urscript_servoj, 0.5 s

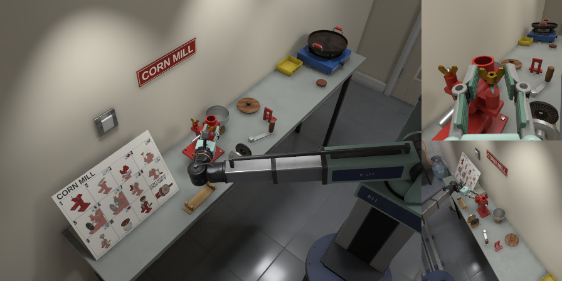R joints 54 79 144 144 -89 -98 101, 281 -701 227, -88 -47 0, -47 88 0, 37. Torso joints 701. Base. Camera 1062 -35 1275, -51 -44 -74, -65 76 0
servoj([0.9423, 1.3750, 0.144, 0.144, -1.5481, -1.7043, 1.7645])
rq_move(158)
set_torso([0.701])
set_base([0.000, 0.000, 0.0000])

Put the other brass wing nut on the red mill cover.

servoj([0.9424, 1.3529, 0.146, 0.146, -1.5463, -1.7035, 1.7830])
rq_move(164)
set_base([0.000, 0.000, 0.0001])
